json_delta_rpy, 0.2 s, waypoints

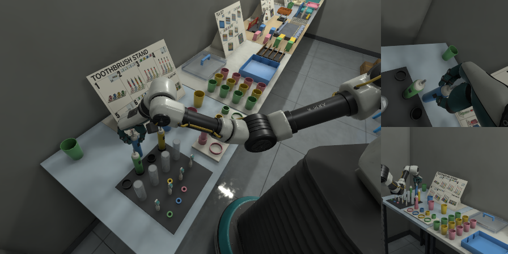R 681 -270 135, 0 0 -100, 100 -9 0, 20, tips 15 28 124, 24 63 125, 6 64 125, -10 43 56, -22 42 51. Base. Camera 566 110 643, -13 -64 -76, -99 11 8

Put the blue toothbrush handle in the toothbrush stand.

{"arm": {"position": {"x": 0.5, "y": -0.1, "z": -0.1}, "grip": 0.06, "thumb": {"thumb_x": 1.0, "thumb_y": 16.7, "thumb_z": -4.9}, "index": {"index_x": -1.3, "index_y": -7.8, "index_z": -2.2}, "middle": {"middle_x": 0.4, "middle_y": -8.6, "middle_z": -2.9}, "ring": {"ring_x": -0.6, "ring_y": -0.6, "ring_z": -0.2}, "little": {"little_x": 0.3, "little_y": 0.0, "little_z": -0.1}}, "base": {"forward": -0.9, "left": 2.0, "turn_left": -2.6}}
